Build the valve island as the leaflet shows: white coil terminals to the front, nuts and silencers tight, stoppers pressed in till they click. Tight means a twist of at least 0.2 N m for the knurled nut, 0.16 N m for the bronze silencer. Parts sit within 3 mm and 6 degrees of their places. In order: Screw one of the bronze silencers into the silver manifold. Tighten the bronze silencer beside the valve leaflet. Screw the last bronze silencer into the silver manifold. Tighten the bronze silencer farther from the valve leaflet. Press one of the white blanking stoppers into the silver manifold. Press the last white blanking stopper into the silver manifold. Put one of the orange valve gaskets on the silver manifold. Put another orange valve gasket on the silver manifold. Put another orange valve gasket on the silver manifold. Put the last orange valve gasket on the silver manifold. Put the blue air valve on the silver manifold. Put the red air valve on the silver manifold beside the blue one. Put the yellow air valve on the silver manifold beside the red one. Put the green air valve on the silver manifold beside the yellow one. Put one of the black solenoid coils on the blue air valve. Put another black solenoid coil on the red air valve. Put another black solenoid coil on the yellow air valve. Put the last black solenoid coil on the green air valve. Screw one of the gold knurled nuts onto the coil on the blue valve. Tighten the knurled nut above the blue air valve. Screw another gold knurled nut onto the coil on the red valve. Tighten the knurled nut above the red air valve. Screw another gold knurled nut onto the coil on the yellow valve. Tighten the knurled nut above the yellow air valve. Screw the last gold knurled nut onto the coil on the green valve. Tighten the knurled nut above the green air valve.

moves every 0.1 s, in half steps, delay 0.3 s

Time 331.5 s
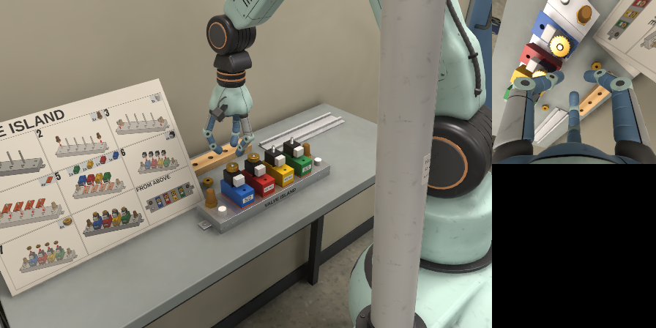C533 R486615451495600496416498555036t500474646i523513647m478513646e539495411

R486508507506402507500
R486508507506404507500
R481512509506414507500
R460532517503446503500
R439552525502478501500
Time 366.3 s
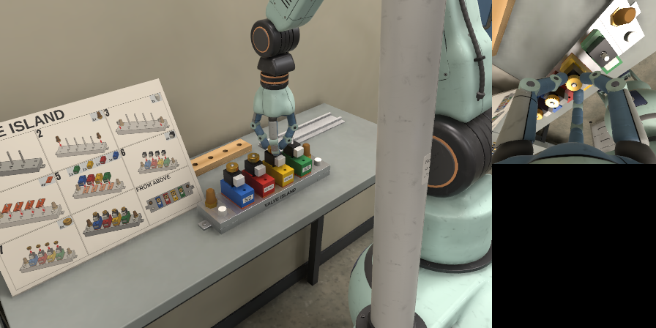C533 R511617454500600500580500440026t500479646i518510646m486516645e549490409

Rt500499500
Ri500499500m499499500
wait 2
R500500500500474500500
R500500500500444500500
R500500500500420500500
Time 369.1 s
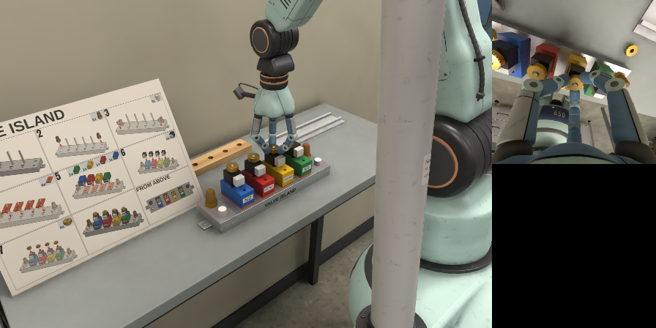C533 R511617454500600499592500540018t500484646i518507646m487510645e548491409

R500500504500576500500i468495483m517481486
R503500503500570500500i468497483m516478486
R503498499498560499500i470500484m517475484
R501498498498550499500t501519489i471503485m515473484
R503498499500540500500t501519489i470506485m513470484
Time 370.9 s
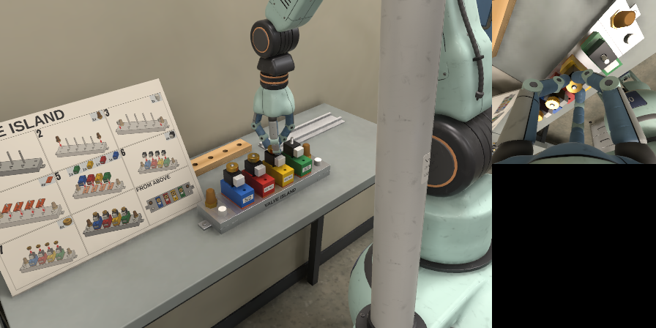C533 R511618455500600500580500440017t500485645i514496643m492518645e548491409

Rt500492500i508509501m489499501
Rt500492501i507516503m489496502
Rt500495501i506517503m492495501
Ri501510502m496496501
Ri499503500
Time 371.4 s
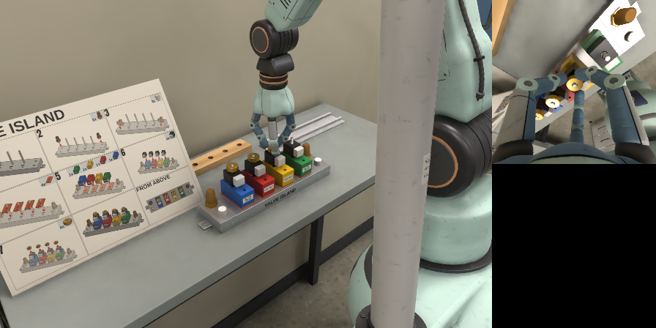C533 R511617454500600500580500440032t500476646i523504645m482517646e548491409

Ri498500500m499499500
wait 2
R500488500500492500500
R501478503500478500500
R505476509501450503500
R507480518501422503500
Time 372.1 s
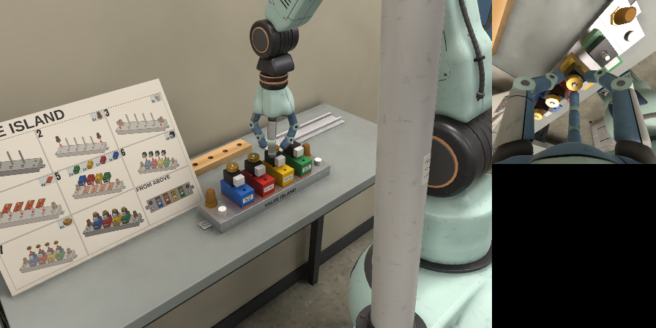C533 R511617454500600500580500440036t500474646i523513646m478513646e549490408

R509488528502406501500
R513494534502398501500
R513498534504396502500
R514500537504394502500
R513502534504396502500
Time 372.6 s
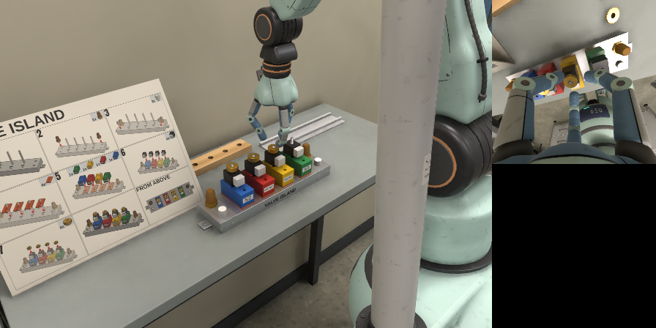C533 R513612459499600500600501500036t500474646i523513646m478513646e551490408

R513504534505396502500
R512504536506398501500
R513506534506394501500
R513506534506396501500
R513508534506398501500
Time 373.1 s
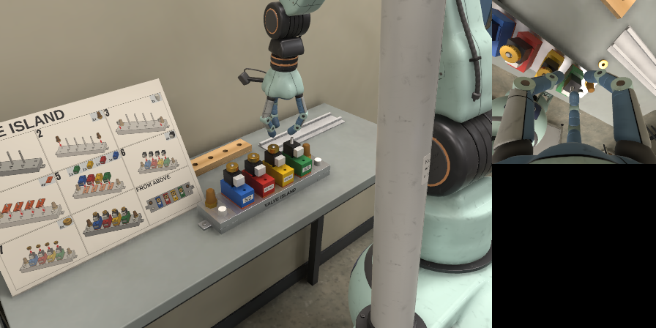C533 R516612469496600501553501585036t500474646i523513646m478513646e551491413

R513510534507394499500
R513510534509394500500
R513512534509394500500
R512514532509396500500
R511520529509398500500
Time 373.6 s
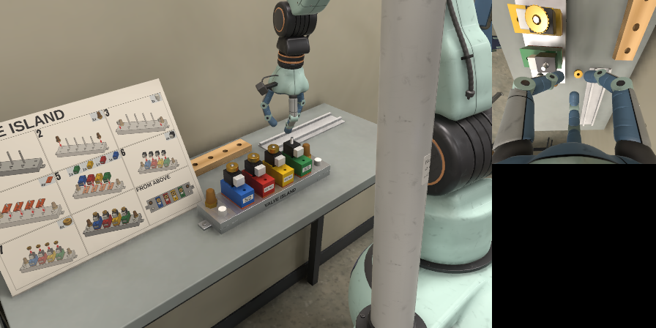C533 R520615479494600502458496591036t500474646i523513646m478513646e551494419

R509524524509406500500
R504530515507428499500
R502536505505454498500
R502550501503476499500
R501558498
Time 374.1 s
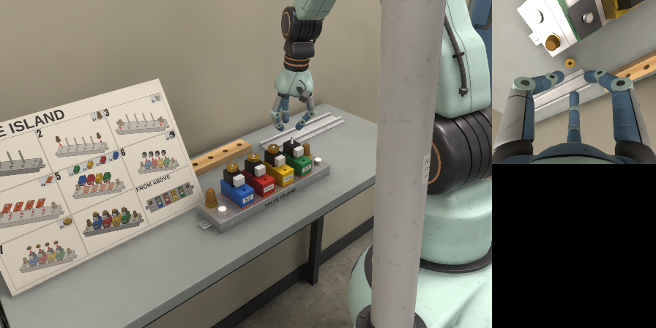C533 R523620486492600503402491520036t500474646i523513646m478513646e550498426

R500546500
R500526500
R500512500
hold
hold
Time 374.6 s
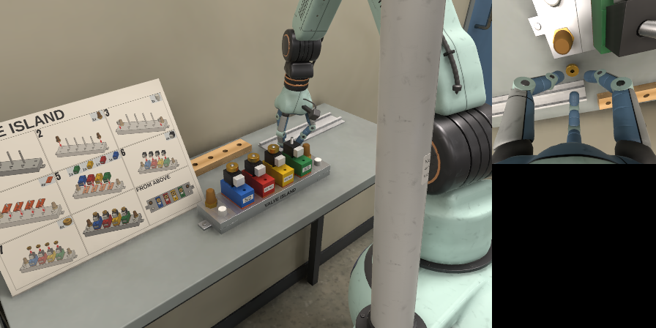C533 R523632487492600503400492504036t500474646i523513646m478513646e547503433

hold
hold
R502512501
R502524501
R502532501
R500532500
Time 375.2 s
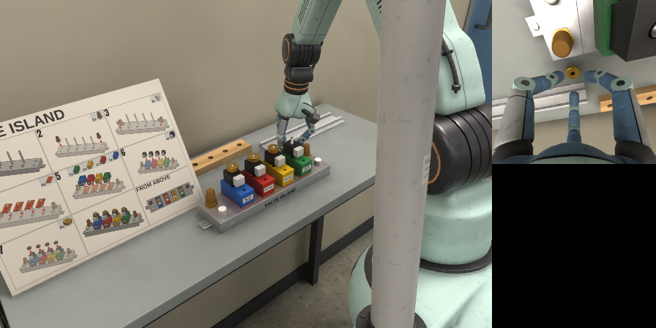C533 R523634487492600503400492504036t500474646i523513646m478513646e547504434

R500526500
R500516500
R500506500
R500502500
hold
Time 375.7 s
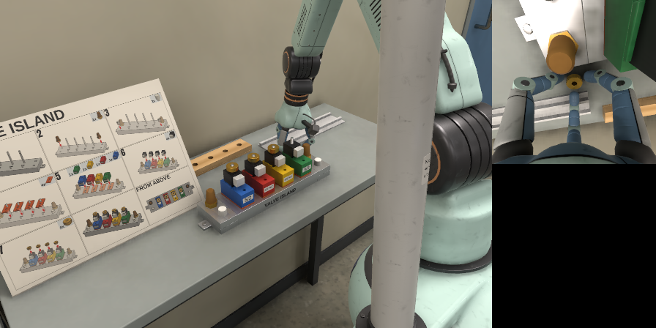C533 R524641487492600503400492505036t500474646i523513646m478513646e545508438

Rt500504500i496498500m504497500
hold
Rt500504500i496498500
Rt500504500i496498500m504498500
Rt500504500i496498500m504498500
Rt500504500i496498500m504498500
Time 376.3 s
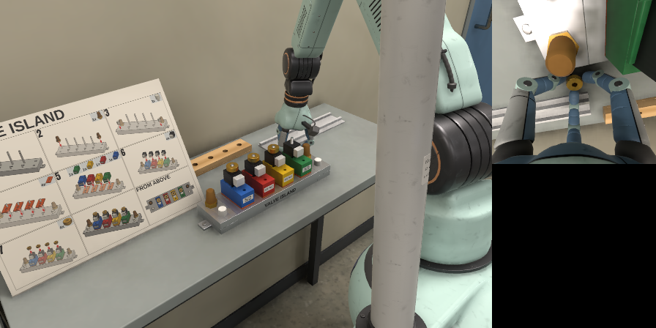C533 R524642487492600503400492504028t500478646i520511646m481511646e545508438

Rt500504500i501500500m502499500
Rt500502499i497498498m503498498
Rt500504498i492495496m508495496
Rt500506497i489494495m510494495
Rt500505498i492496497m507496497
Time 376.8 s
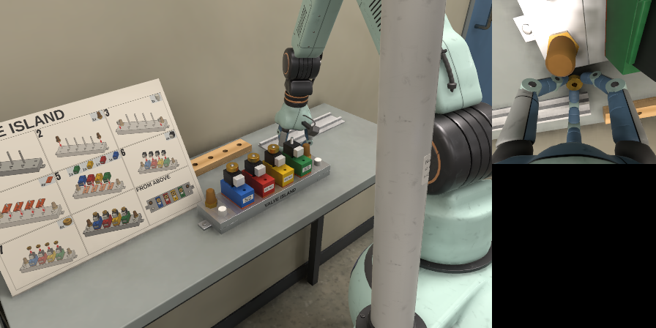C533 R524642487492600503400492505022t500482647i518510647m484510647e545508438

Ri493497497
hold
Rm508496496
Rt500506497
R500498500i492497497
R500490500
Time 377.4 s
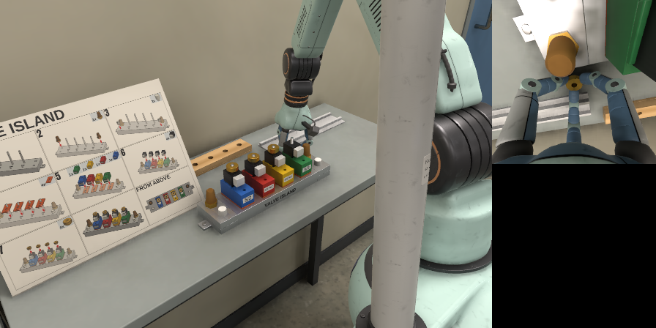C533 R524642487492600503400492504021t500482646i516509646m484509646e545508438

R500480500m509495496
R500474500i491495496
R500472500
R500478500
Ri491496496
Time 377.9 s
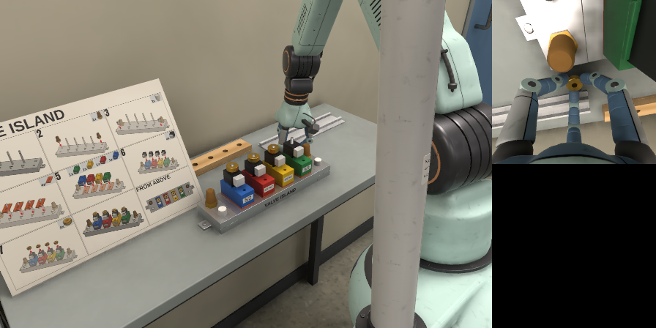C533 R523639487492600503400492504020t500482646i516510646m484509646e546506436

hold
hold
R501484498500490500500t500507497m510494495
R500468496501476498500m511494495
R499454487501448498500i490495495
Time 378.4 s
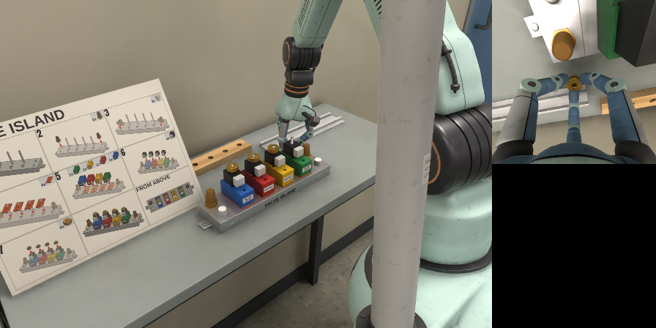C533 R524635487492600503400492505020t500482646i516509646m484509646e547504434

R498448475500420496500
R498444464500404496500
R498442455499396497500
R497446453498398499500
R497448453498400499500
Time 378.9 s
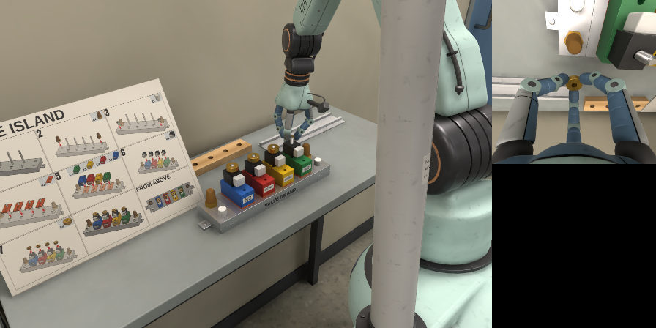C533 R523624483494600500410494457020t500482646i516509646m484509646e549498425

R498452451497400501500
R498460451495406502500
R497482462495426502500
R499502473497446501500
R499514487499472502500
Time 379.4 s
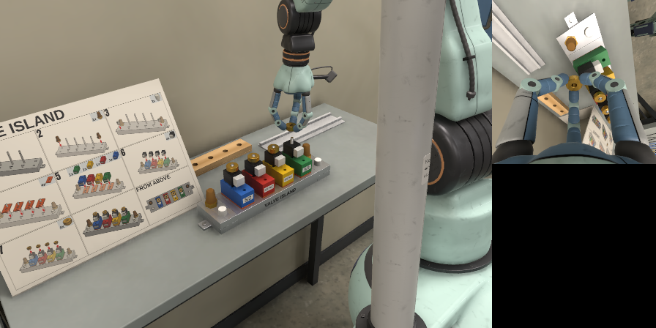C533 R523610469497600494483494402020t500482646i516509646m484509646e553490412

R499516497499490502500
R500512500
hold
hold
hold
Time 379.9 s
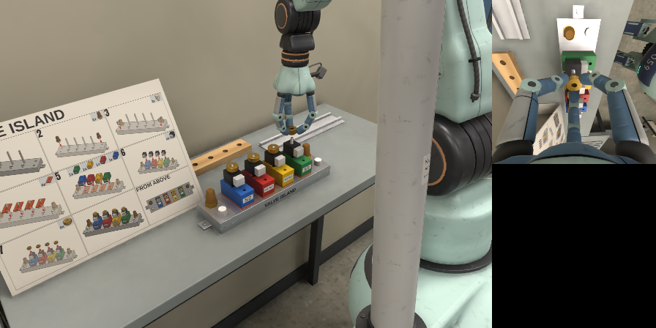C533 R523611464498600491518492402020t500482646i516509646m484509646e553491412

hold
R502504501
R504508502
R502508501
R500508500
R500508500
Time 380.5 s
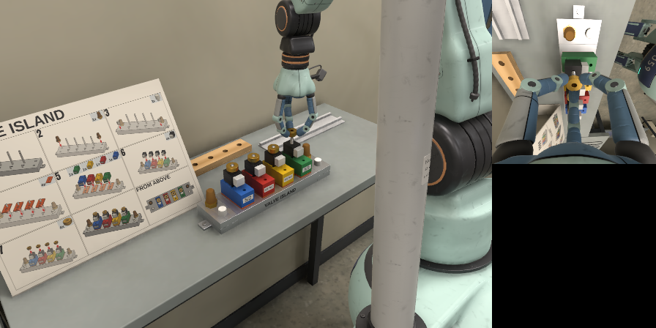C533 R523612464498600491518492402020t500482646i516509646m484509646e552491412

R500510500
R500512500
R500512500
R500510500
R500508500
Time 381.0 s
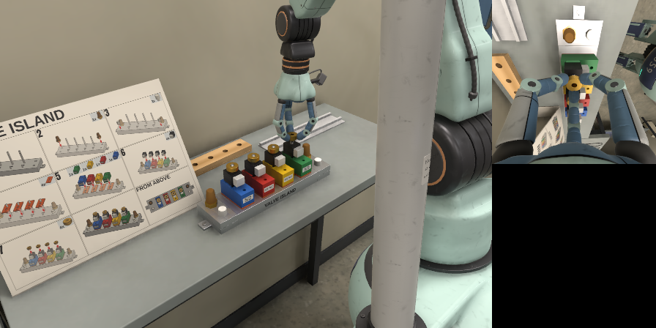C533 R523615464498600491518492402020t500482646i516509646m484509646e552492414

hold
hold
R501502498509530495500i491496496m512495494
R500502496516562494500
R500500496513584495500
R501500498505604498500
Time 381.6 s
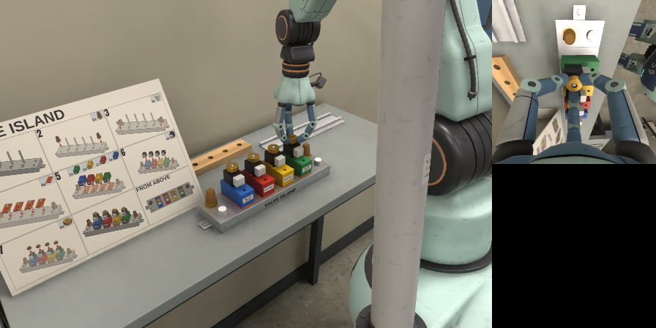C533 R523617464498600492514493401020t500483646i516509646m484509646e551492414

R501502498500612500500i490498496m510494495
R501502498498612499500
R501502498498614499500
R500502500500616500500
R500502500500614500500
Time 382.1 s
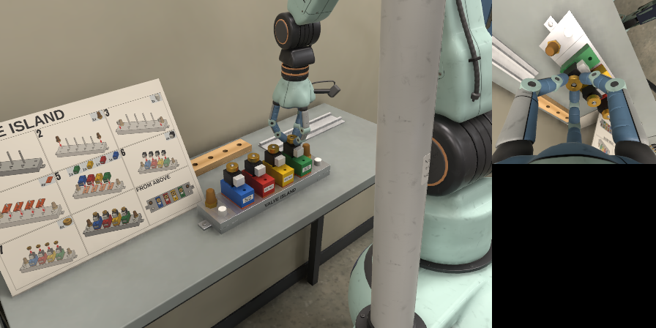C533 R523617464500600500431500428020t500482646i516508646m485509646e552491411

R501502498500612500500
R500502500498614499500
R500502500498614499500
R500502500500614500500
R500502500500614500500
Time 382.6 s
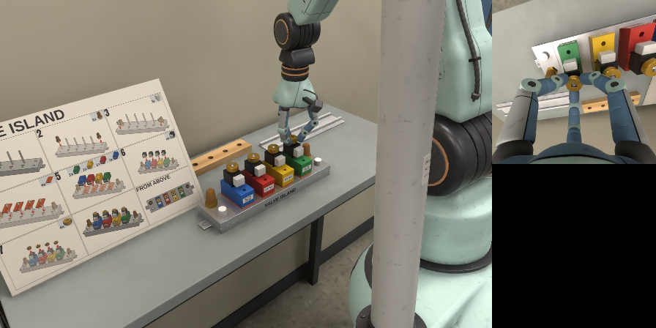C533 R523617464500600500404500528020t500482646i516509646m485509646e552491412

R500502500500614500500
R500502500500616500500
R500502500499614502500i489498496m510493495
R500502500499612502500
R500502500500614500500
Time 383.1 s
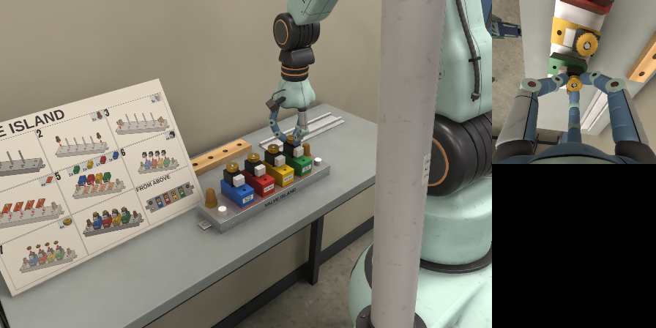C533 R523617464500600500481500598020t500482646i516509646m485509646e552491411

R500502500498614499500
R500502500498614499500
R502502501500614500500
R501502498500614500500
R501502498500614500500
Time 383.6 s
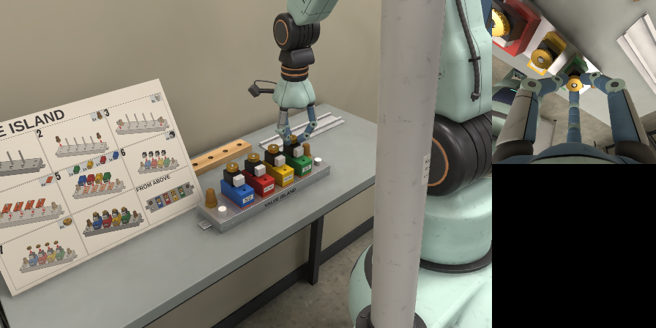C533 R523617464500600500578500563020t500482646i516509646m485509646e552491412

R501502498500612500500
R501502498500610500500
R501502498500594500500
R501502498500574500500t500506497i492498497m507495496
R500502500500542500500t500502499i497499499m503498499
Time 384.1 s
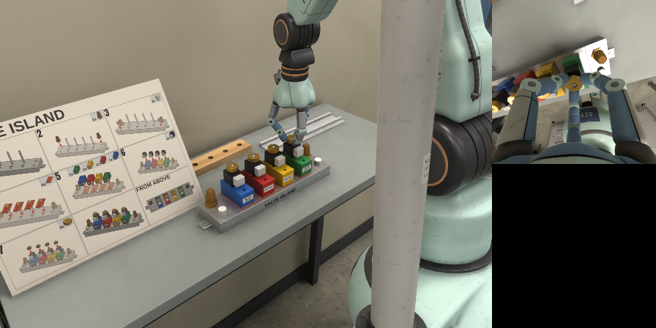C533 R523617464500600500592500461020t500482646i516509646m485509646e552491412

R500502500500516500500t500499500i501501500m499501500
Rt500497500i503502500m497502500
Rt500496500i504503500m496502500
R500500500i503502500
Rt500498500m497502500
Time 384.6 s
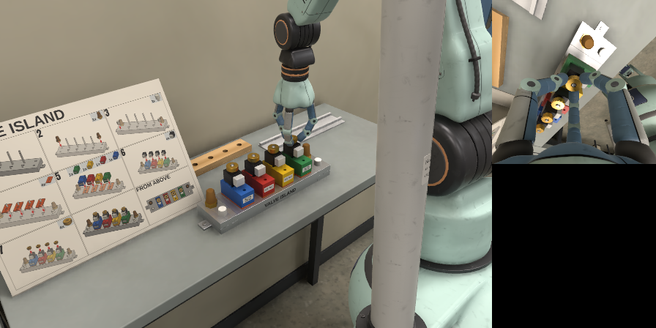C533 R523617464500600500564500423023t500480646i517509646m484509646e552491412

R500500500500496500500t500498500
R500498500500470500500m498501501
R500494500500440500500i501501501
R500496500500414500500
R500500500500394500500
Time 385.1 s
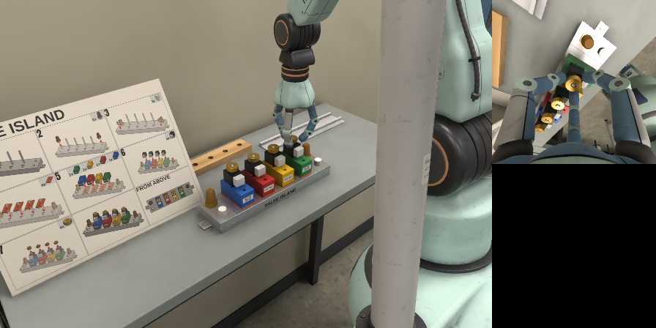C533 R523617464500600500568500427032t500476646i521512646m480512646e552491411

R500500500500386500500
R500500500500386500500
R500500500500386500500
R500500500500382500500
R500500500500386500500
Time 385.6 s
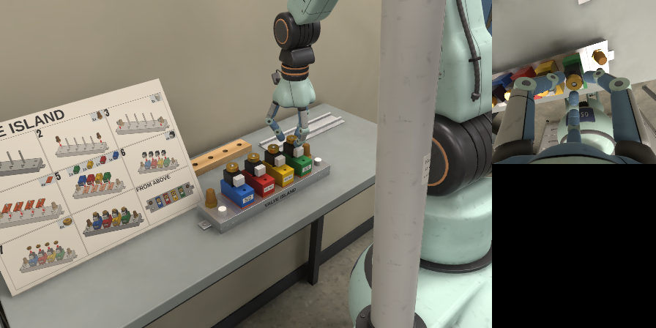C533 R523616464500600500600500509034t500475646i522513647m478512647e552491411

R500500500500384500500
R500500500500384500500
R500500500499386502500
R500500500499384502500
R500500500500384500500
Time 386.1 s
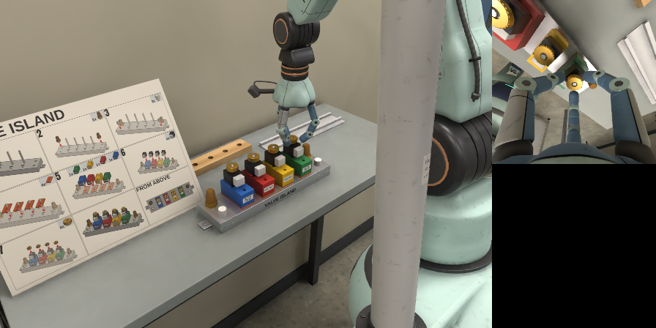C533 R523616464500600500536500593034t500475646i522513647m478512647e552491411

R500500500502384501500
R500500500502382501500
R500500500500384500500
R500500500501386498500
R500500500500384500500
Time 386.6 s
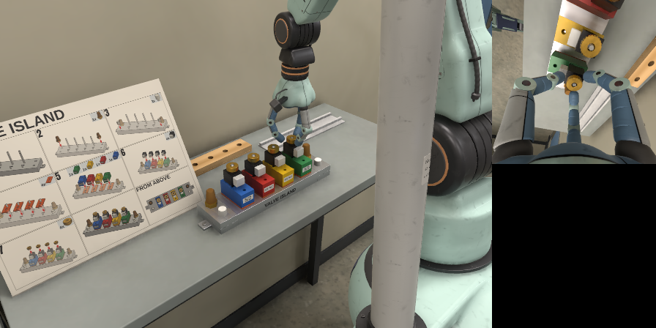C533 R523616464499600500432499574034t500475646i522513647m478512647e552490411

R500500500500384500500
R500500500500384500500
R500500500502386501500
R500500500502384501500
R500500500500386500500
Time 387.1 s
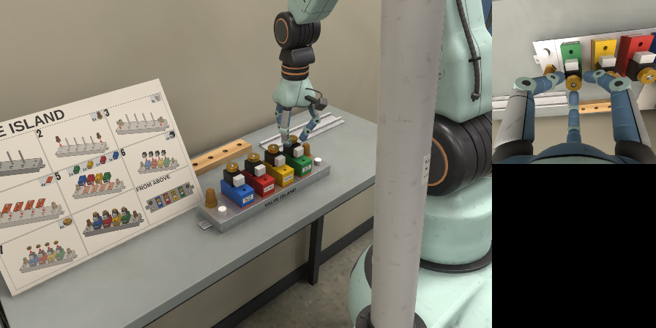C533 R523616464500600500404500473034t500475646i522513647m478512647e552491411

R500500500500384500500
R500500500502388501500
R500500500502404501500
R500500500500424500500t500504501i495497500m505497500
R500500500500456500500
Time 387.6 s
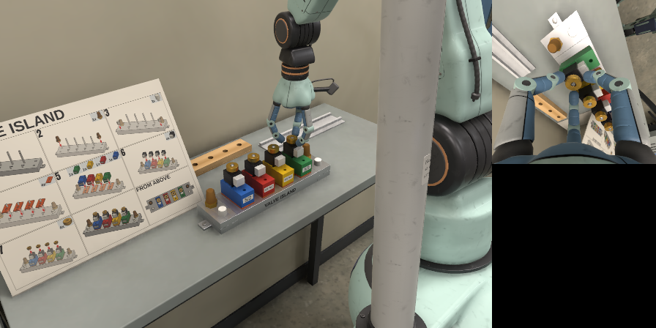C533 R523616464500600500481500402034t500475646i522513647m478512647e552490411

R500500500500484500500t500504501i495497500m505497500
R500500500500496500500t500506500i495497500m505497500
Rt500506500i495497500m505497500
Rt500502499i498499499m502499499
Rt500505497i493496496m507496496
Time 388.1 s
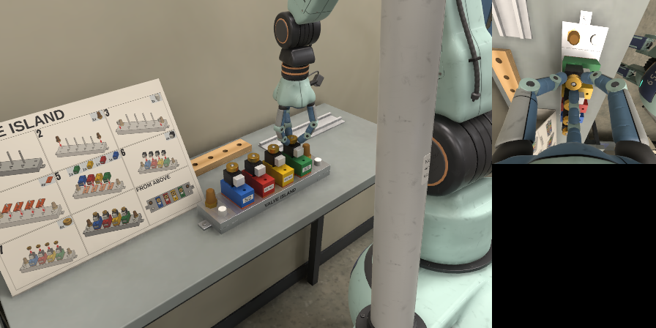C533 R523616464500600500528500404024t500479647i517510647m483510647e552491411

R500502500500504500500t500509495i489493493m511494493
R500500500500530500500t500512494i487492492m514492492
R502500501500560500500t500511495m513493493
R502500501500586500500i487493493
R501500498500606500500
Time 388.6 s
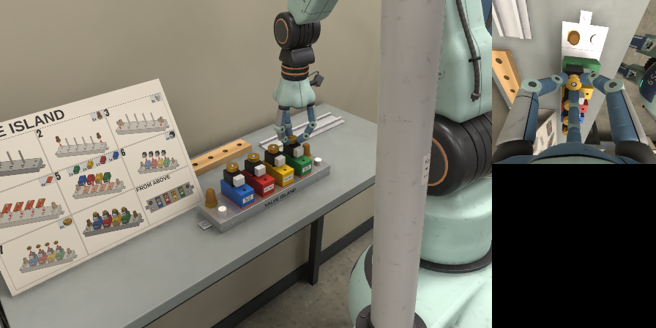C533 R523616464500600500518500402020t500482647i515509647m485509646e552491411

R501500498498614499500
R503500499498614499500
R503500499498616499500
R501500498500616500500
R501500498500616500500
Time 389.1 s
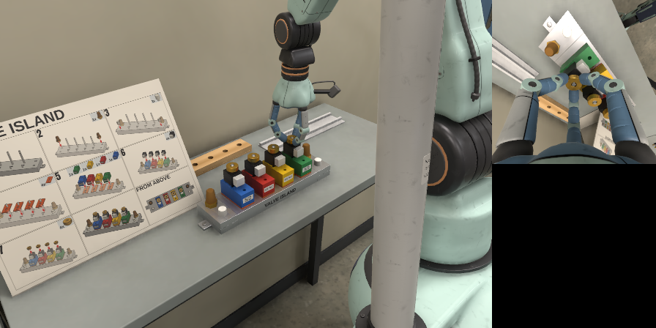C533 R523617464500600500429500429020t500482646i515509646m485509646e552491411

R501500498498618499500
R501500498498614499500
R501500498498616499500
R501500498500616500500
R501500498500618500500
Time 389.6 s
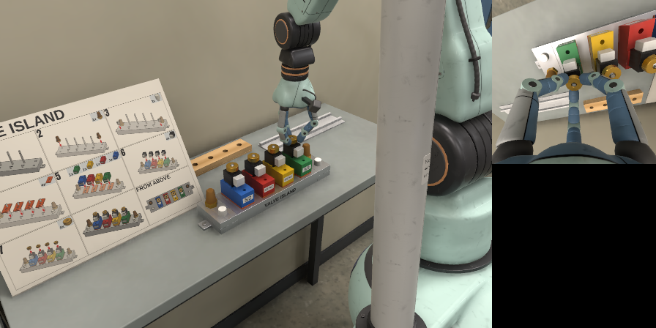C533 R523617464500600500405500532020t500482646i515509646m485509646e552491411

R501500498500618500500
R500500500500618500500
R500500500499616502500
R500500500499616502500
R500500500500614500500
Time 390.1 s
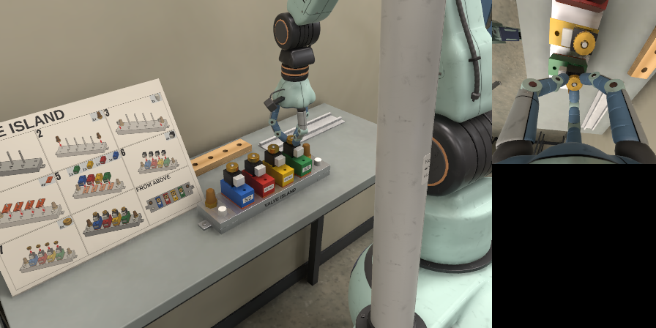C533 R523617464500600500487500599019t500482646i516509646m485509646e552491411

R500500500500614500500
R500500500500614500500
R500500500498616499500
R500500500498618499500
R500500500500616500500
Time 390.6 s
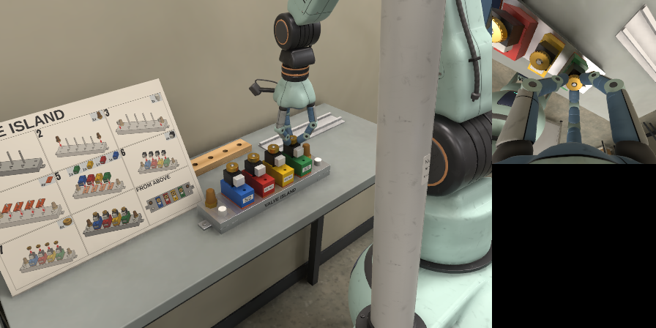C533 R523617464500600500582500557019t500482646i516509646m485509646e552491411

R500500500500616500500
R500500500500614500500
R502500501500596500500
R502500501500574500500t500507497i489495495m509495496
R500500500500544500500t500503499i496498499m503498499
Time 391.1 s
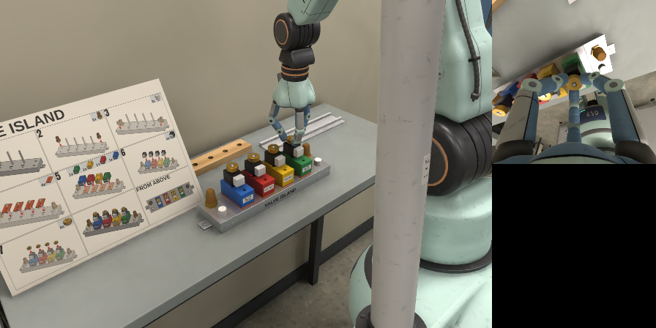C533 R523617464500600500588500452019t500482646i516509646m485509646e552491412

R500500500500516500500t500499500i501500500m499501500
Rt500497500i503501500m498502500
Rt500495500i504503500m496502500
R502500501t500494500i505503500m495503500
Rt500496500
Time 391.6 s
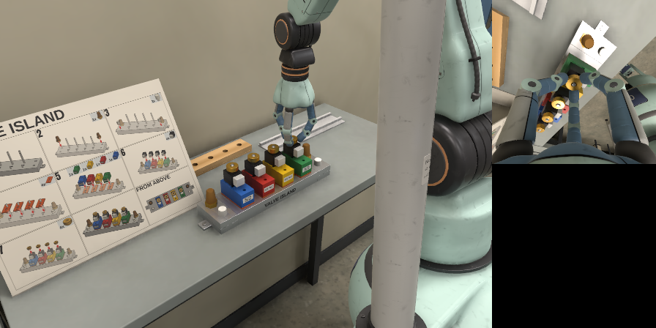C533 R523617464499600500565500424023t500480647i517509647m483510647e552491411

R500500500500498500500t500499500i502501500
R498500499500474500500
R500500500500444500500
R500500500500416500500
R500500500500394500500
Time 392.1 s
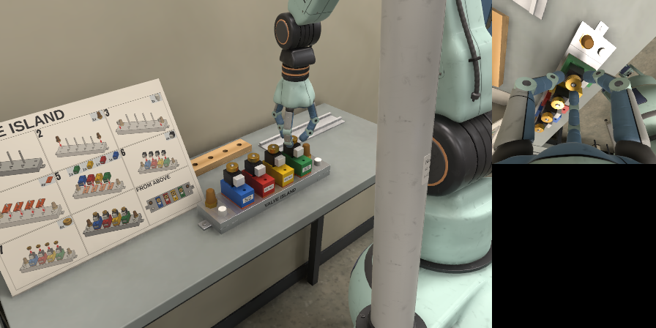C533 R523617464500600500571500429034t500475647i522512647m478513647e552491412

R500500500500388500500
R500500500502384501500
R500500500502386501500
R500500500500384500500
R500500500500384500500
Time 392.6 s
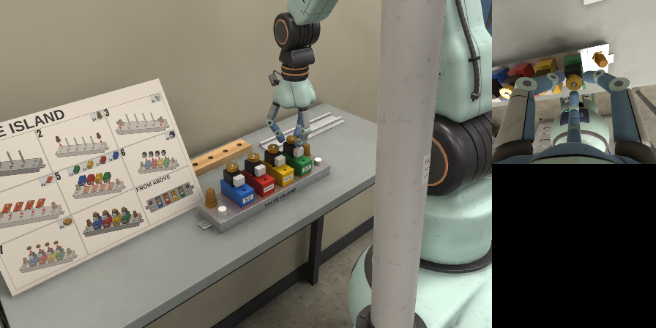C533 R523617464500600500598500518034t500475647i522512647m478513647e552491412

R500500500500386500500
R500500500500386500500
R500500500500384500500
R500500500500386500500
R500500500500382500500
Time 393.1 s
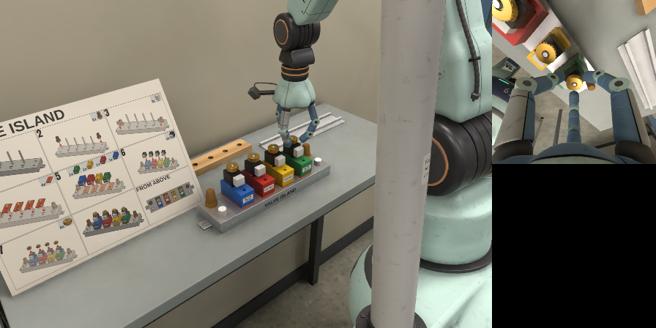C533 R523617464500600500527500596034t500475647i522512647m478513647e552491412

R500500500500382500500
R500500500500386500500
R500500500500386500500
R500500500500384500500
R500500500500386500500
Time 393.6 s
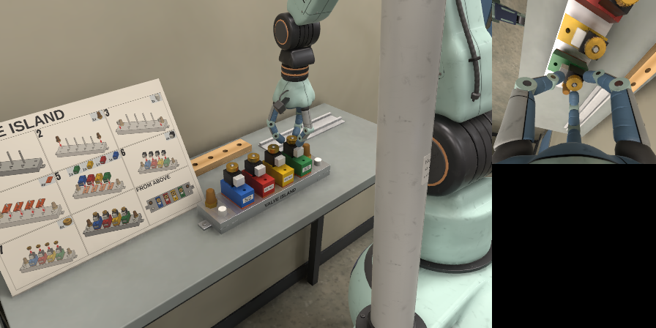C533 R523617464500600500426500568034t500475647i522512647m478513647e552491412

R500500500500386500500
R500500500500382500500
R500500500500384500500
R500500500502384501500
R500500500502384501500
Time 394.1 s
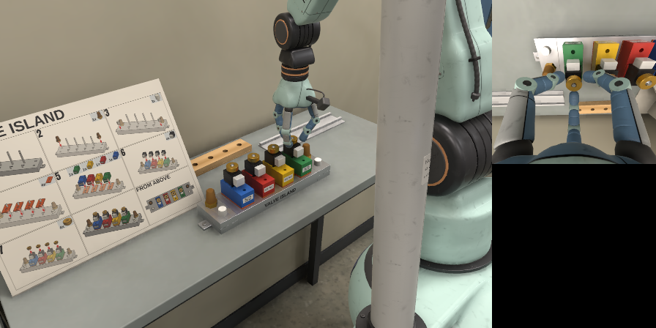C533 R523617464500600500406500465034t500475647i522512647m478513647e552491412

R500500500500386500500
R500500500500388500500
R500500500500402500500
R500500500500422500500t500505500i495497500m504497500
R500500500500454500500
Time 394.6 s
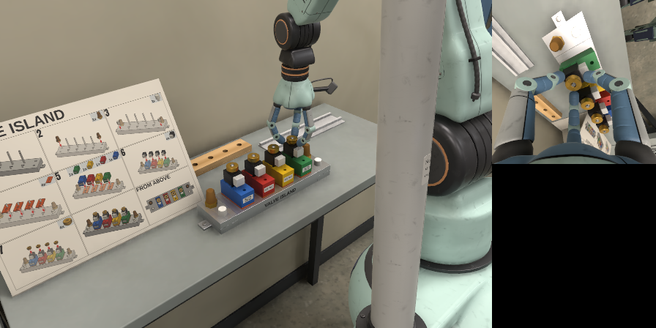C533 R523617464500600500489500401034t500475647i522512647m478513647e552491412

R500500500500480500500t500506500i495497500m505497500
Rt500506500i495497500m505498500
Rt500501500i495497500m505498500
Rt500502499i498499499m501499499
Rt500506497i494496496m505497497
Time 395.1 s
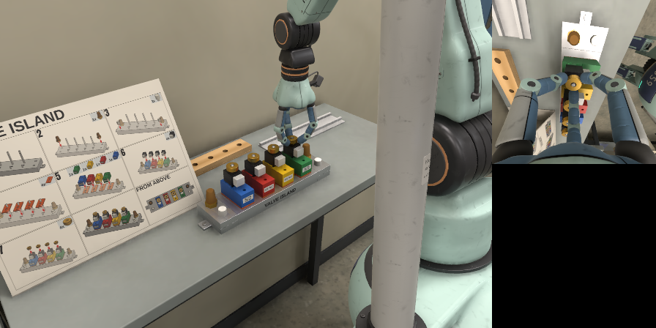C533 R523617464500600500528500404023t500481647i517510647m483510647e552491412

R500500500500502500500t500510496i489494494m510494495
R500500500500526500500t500512495i486492493m513493494
R500500500500556500500i487492493m512493494
R500500500500584500500t500509496i489493494m509493495
R500500500500604500500i490494495m507493495
R500500500500616500500i489494495m509492495
